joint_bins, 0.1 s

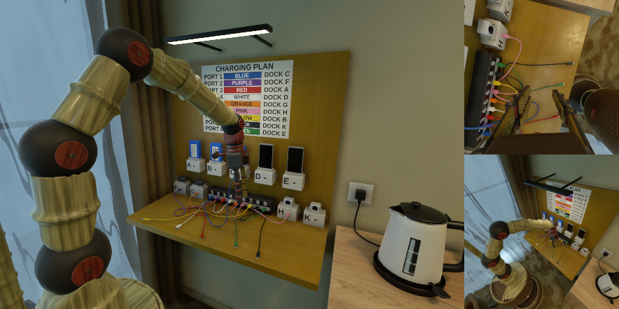R joints 12 3 26 93 -7 55 67, 561 -136 170, 3 -10 -99, -97 -25 -1, 49. Torso joints 98. Base. Camera -181 -457 552, 87 42 -26, 43 -90 0

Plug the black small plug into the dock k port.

131 128 130 129 125 128 151 95 128 128 128 128
